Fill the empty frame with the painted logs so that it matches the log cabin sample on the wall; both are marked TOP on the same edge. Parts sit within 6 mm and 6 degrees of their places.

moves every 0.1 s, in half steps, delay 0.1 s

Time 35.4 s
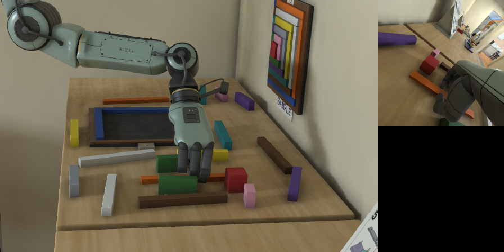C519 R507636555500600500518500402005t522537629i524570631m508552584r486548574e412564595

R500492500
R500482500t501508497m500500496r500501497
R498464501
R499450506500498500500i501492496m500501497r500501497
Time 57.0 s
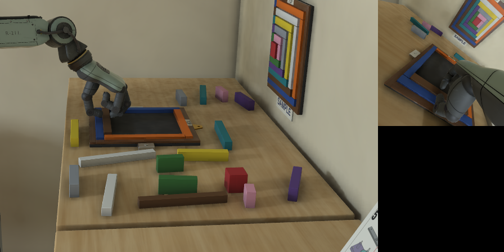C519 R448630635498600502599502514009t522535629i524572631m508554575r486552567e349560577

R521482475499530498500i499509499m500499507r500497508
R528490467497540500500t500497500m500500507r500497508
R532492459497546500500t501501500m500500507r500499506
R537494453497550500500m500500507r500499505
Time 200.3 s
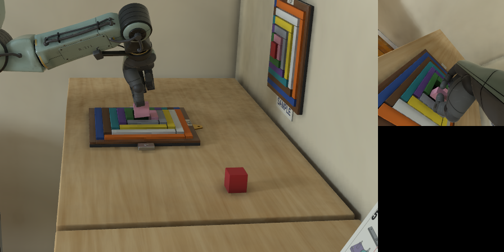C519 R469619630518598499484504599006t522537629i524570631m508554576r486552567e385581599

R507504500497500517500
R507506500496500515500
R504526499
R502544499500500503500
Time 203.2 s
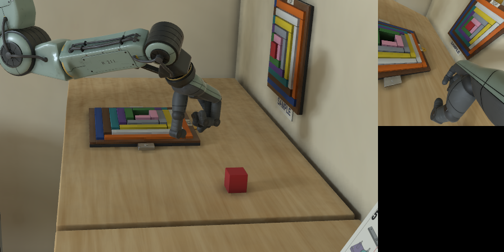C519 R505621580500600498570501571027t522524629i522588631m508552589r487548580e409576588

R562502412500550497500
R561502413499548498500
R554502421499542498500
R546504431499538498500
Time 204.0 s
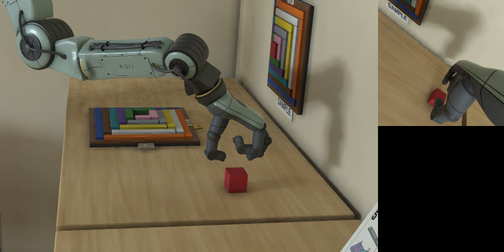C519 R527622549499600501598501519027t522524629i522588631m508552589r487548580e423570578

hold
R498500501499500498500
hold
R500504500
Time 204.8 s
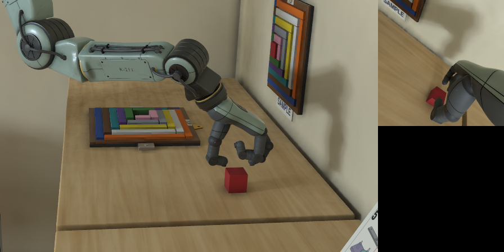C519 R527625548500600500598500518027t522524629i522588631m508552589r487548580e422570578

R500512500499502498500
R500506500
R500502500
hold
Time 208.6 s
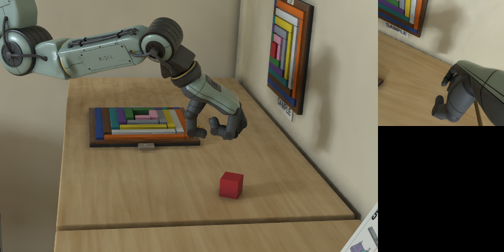C519 R516616562498598520600502500019t522529628i523583631m508552590r487548580e411575584

R524522421535528494500
R523522426531528492500i500501500
R518524437528526492500
R513522453521520492500
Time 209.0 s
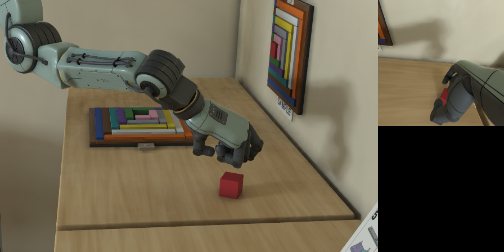C519 R521621546509589546598501479029t522523629i522590631m508552590r487548580e417571573

R508520467512512493500
R504514482505506496500
hold
hold
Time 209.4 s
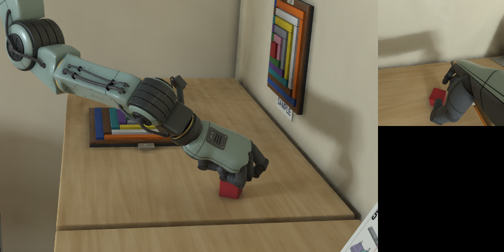C519 R524624539517582555595500470029t522523628i522590631m508552590r487548580e419568568

hold
hold
R500516503500502500500
R498530507500504500500
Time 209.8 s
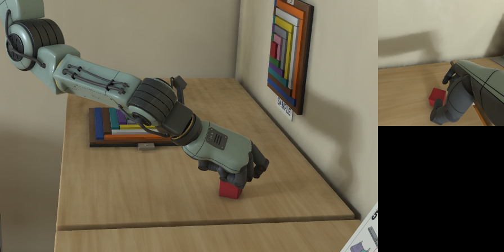C519 R524624539518582554595500469029t522523628i522590631m508552590r487548580e419568568

R498530507
R500520503
R500512500
R500506497
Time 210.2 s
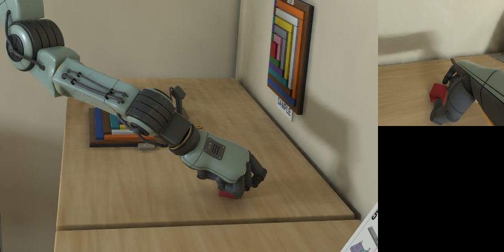C519 R524630540519582554595500468029t522523628i522590631m508552590r487548580e418569568

hold
R500500500
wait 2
Rt500501500i500499499
Rt500505500i500495500
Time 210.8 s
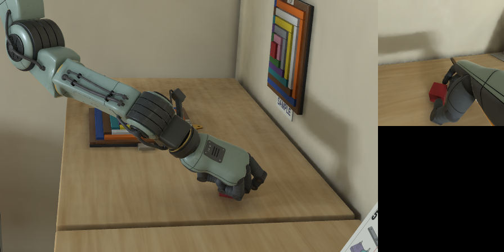C519 R524631540519582554595500467029t522523628i522590631m508552590r487548580e419569568

hold
Rt500503500i500495500
Rt500503500i501495500
Rt500503500i501495500
Rt500499500i500499500
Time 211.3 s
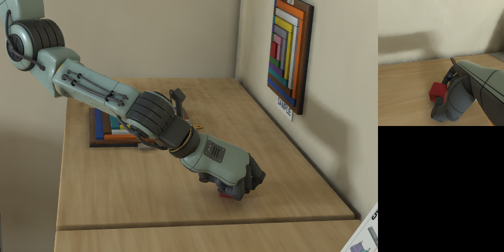C519 R524631540519582554595500467022t522527629i522585631m508552590r487548580e419569568

Rt500501499i500498498m500500499r500500499
Rt501504499i501495498m500499496r500500496
Rt501506498
Ri501495498m500500496r500500496
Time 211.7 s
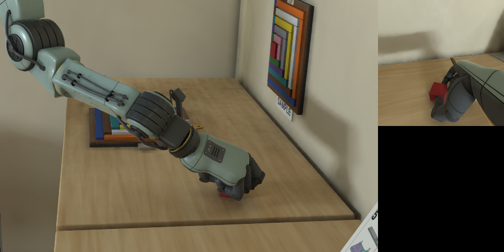C519 R524631540519582554595500467020t522528628i523582630m508552587r487548577e419569568

R500496500t500507498i501493498m500500496r500500497
R500490500t500506499m500500496r500500497
R501486502492500503500m500500496r500500497
R501484504482500506500m500500496r500501497
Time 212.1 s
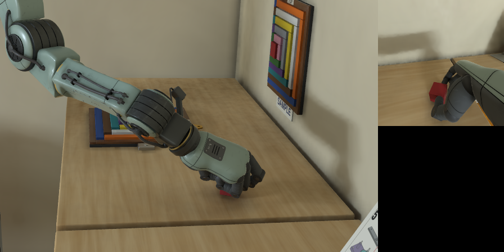C519 R524630539518582553595500467019t522529629i523583630m508552582r487549573e418569568

R502486506474500509500
R502490506467500512500m500500497r500501497
R503490508462500513500
R501492509461500514500m500501498r500501498
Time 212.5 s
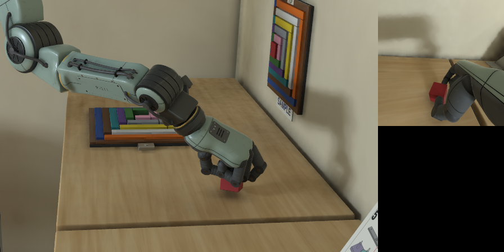C519 R524628540513592537595500467019t522529629i523582630m508552579r487550570e417571574

R503492508459500512500
R503494508459498512500m500502499r500502499
R503496510459498515500
R504496509459500515500
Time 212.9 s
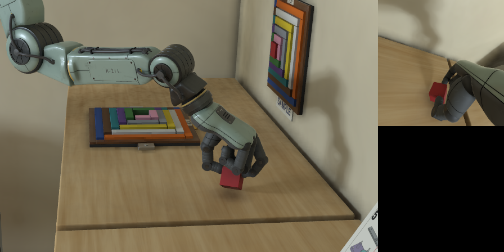C519 R524626540502600504595499468020t522529629i523582630m508554576r487551568e416573581

R503498508458500514500
R501500509458500514500
R503504510459500515500
R504504509459500515500
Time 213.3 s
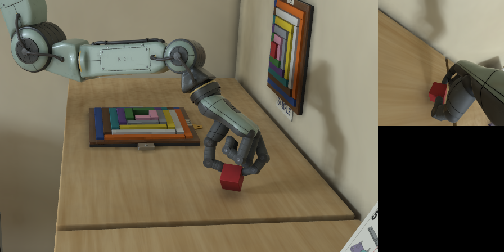C519 R524626540493597476595499468020t522529629i523582630m508554576r487552568e416574587

R503504508458500514500
R501508509458500514500
R501510509461500514500
R503510508461498514500
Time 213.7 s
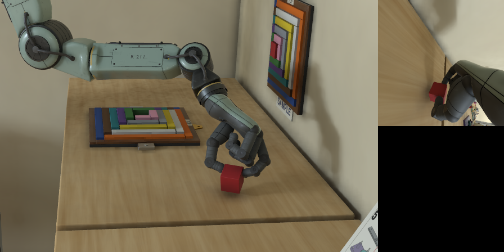C519 R524627541483581444595498468020t522529629i523582630m508554576r487552568e419573592

R502510506462498513500
R502510506468500511500
R501510504476500508500
R501508502484500505500
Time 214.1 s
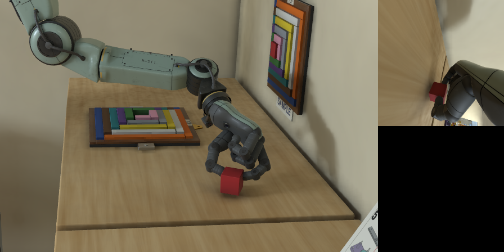C519 R524628542477562425595499469020t522529629i523582630m508554576r487552568e424572596

R500508500492500503500
R500508500
R500506500
R500504500
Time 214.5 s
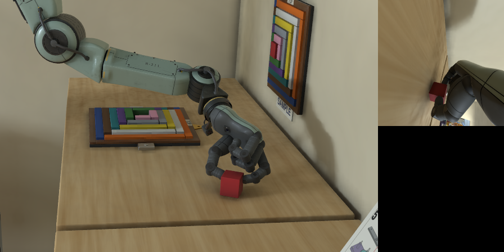C519 R525630542475557422595499469020t522529629i523582630m508554576r487552568e426571597

hold
hold
hold
Rt500503499i500496499
R500502500t499500500i500499500
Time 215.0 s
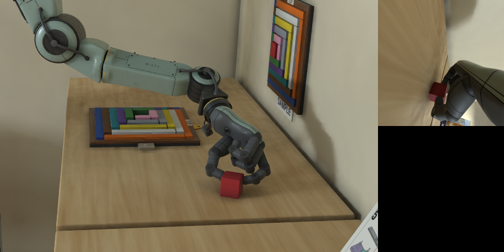C519 R525630542476558422595499469020t522529629i523582630m508554576r487552568e426570597

Rt500499500i500501500
R498498501
R499488498t500499500i500501500
R499478498t500498500
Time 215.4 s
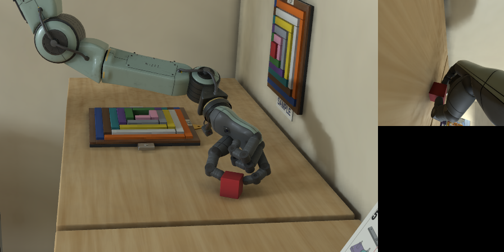C519 R524630542476558422595499469022t522528629i523584631m508554576r487552568e426571597

R500464500502500499500t500495500i500504499
R498458501506500498500
R499468498520500493500t500498500m500499503r500499502
R499484496533500488500t500501500m500499507r500498506
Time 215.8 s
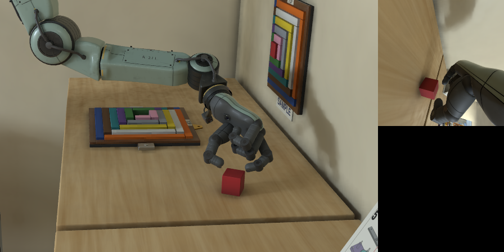C519 R524622542477561425595498469029t522523629i523588630m508554576r487552568e424572597

R500492493541500488500m500500507r500499506
R500492493545498487500m500500507r500499507
R500492493547498486500m500499506r500499506
R498496494548500485500m500499505r500498505
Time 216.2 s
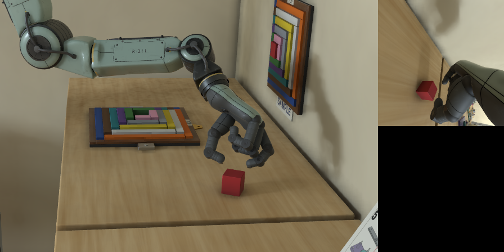C519 R525621542484584448595499470027t522524629i523588630m508553585r487550575e419573593

R498500494548500485500
R500502493547498486500
R500504493542498486500
R498506494536500488500
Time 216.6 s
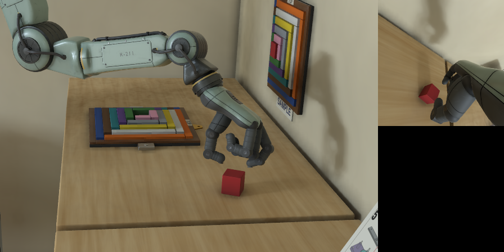C519 R525622542495598480596499471027t522525629i523588630m508552589r487548579e417573587

R498510494527500493500m500500501
R499514496519500496500
R500522500510500497500
R500526500
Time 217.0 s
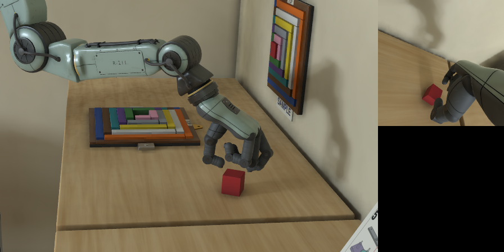C519 R525625542500600499596500471027t522525629i523588630m508552590r487548579e417573583

R500518500
R500508500
R500504500
hold
